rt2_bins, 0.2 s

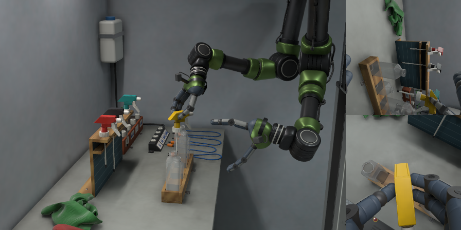R 498 46 279, 45 26 -85, 57 -82 5, 13, tips 0 -15 144, 12 15 146, -12 15 146. L 328 272 254, 92 -6 -39, 37 -18 91, 126, tips 0 75 145, 12 -74 147, -12 -74 147. Base. Camera 285 1532 712, 15 -95 -28, -99 -16 0

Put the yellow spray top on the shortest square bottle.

0 128 128 119 128 131 128 255 128 128 128 128 128 128 128 128 128 128 128 128 128 128 128 0 128 128 128 128 128 128 128 128 128 128 128 128
